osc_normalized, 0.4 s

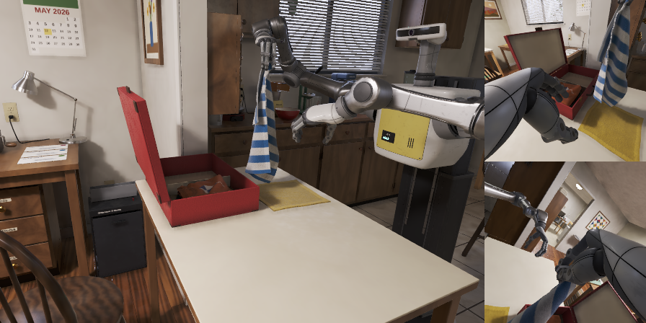R 550 -259 504, 13 40 -91, 28 86 42, 0, tips 17 45 135, 27 55 136, 2 52 136, -11 49 131. L 555 63 309, -22 -51 -83, -80 58 -14, 63, tips 12 -12 134, 25 -90 135, 7 -91 136, -11 -91 132. Base. Camera 1116 864 522, -36 -88 -30, -93 37 3

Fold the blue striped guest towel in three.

[0.039, 0.199, 0.015, 0.001, 0.007, 0.167, 1.00, 0.000, 0.000, 0.000, 0.000, 0.000, 0.000, 0.000, 0.000, 0.000, 0.000, 0.000, 0.000, 0.084, 0.018, 0.146, -0.232, 0.178, 0.253, -0.21, 0.000, 0.000, 0.000, 0.000, 0.000, 0.000, 0.000, 0.000, 0.000, 0.000, 0.000, 0.000, 0.000, 0.000, 0.000]
